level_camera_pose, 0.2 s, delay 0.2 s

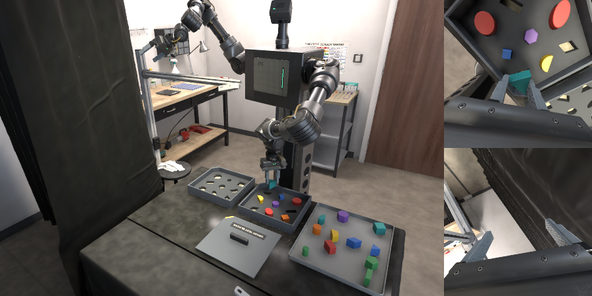R -381 158 1455, -86 50 7, -31 -41 -86, 110. L 213 714 1113, 0 100 0, -99 0 -14, 38. Base. Camera 815, -2 43 90, 100 4 0
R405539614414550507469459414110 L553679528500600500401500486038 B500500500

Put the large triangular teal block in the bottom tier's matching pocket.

L550687531500600500402500482028
